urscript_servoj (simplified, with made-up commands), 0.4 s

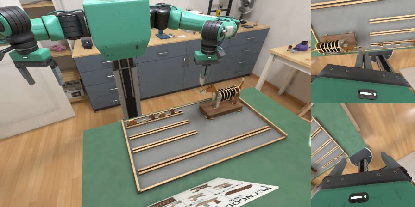R joints 99 74 -82 127 -78 101 -103, 427 -348 391, -1 0 -100, -39 -92 0, 110. L joints 68 64 -62 121 86 -101 39, 481 318 301, 0 0 -100, -27 -96 0, 5. Torso joints 761. Base. Camera 1040 -106 687, -74 23 -64, 32 95 -3
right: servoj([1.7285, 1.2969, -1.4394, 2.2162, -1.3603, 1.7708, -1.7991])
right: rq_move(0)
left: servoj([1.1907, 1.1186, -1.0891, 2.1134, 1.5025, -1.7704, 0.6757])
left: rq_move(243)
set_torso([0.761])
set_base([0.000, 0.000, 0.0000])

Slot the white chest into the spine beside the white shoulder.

right: servoj([1.7280, 1.2956, -1.4401, 2.2140, -1.3614, 1.7712, -1.8002])
left: servoj([1.1251, 1.3249, -1.0701, 2.0358, 1.5052, -1.6823, 0.6532])
left: rq_move(255)
set_base([0.000, 0.000, -0.0003])
